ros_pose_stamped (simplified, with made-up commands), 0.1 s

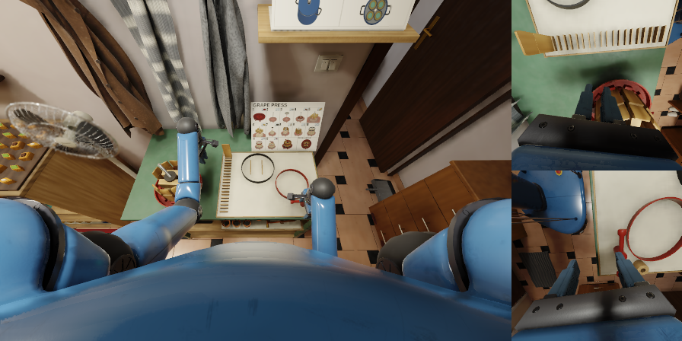R 321 -220 168, 0 0 -100, 99 12 0, 67. L 559 261 203, 0 0 -100, -97 26 0, 19. Base. Head 0 61. Camera 96 0 915, 49 0 -87, 0 -100 0
right_pose: {position: {x: 0.3208, y: -0.2202, z: 0.1680}, orientation: {x: -0.664, y: -0.748, z: -0.002, w: 0.001}}
right_gripper: {position: 0.0667}
left_pose: {position: {x: 0.5592, y: 0.2606, z: 0.2034}, orientation: {x: 0.610, y: -0.792, z: 0.001, w: 0.001}}
left_gripper: {position: 0.0188}
base: {forward: 0.0000, left: 0.0000, turn_left: 0.000}
head: {pan: 0.001, tilt: 1.060}

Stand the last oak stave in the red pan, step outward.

right_pose: {position: {x: 0.3210, y: -0.2202, z: 0.1437}, orientation: {x: -0.664, y: -0.748, z: -0.001, w: 0.001}}
left_pose: {position: {x: 0.5594, y: 0.2606, z: 0.1791}, orientation: {x: 0.610, y: -0.792, z: 0.001, w: 0.001}}
base: {forward: 0.0000, left: 0.0001, turn_left: 0.000}
